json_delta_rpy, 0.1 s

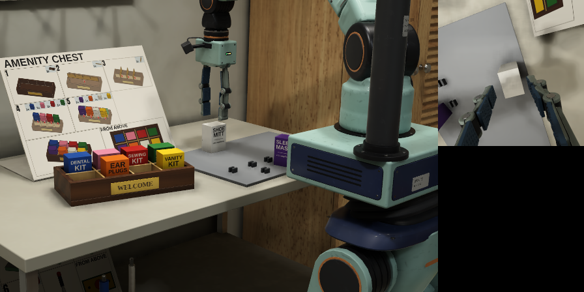R 623 -137 978, 1 0 -100, 100 -1 1, 56. Base. Camera -745 1118 1389, 71 -66 -26, -68 -74 2

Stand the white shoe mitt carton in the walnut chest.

{"arm": {"position": {"x": 0.2, "y": -0.1, "z": -7.4}, "rotation": {"roll": 0.2, "pitch": -0.3, "yaw": 0.0}}}
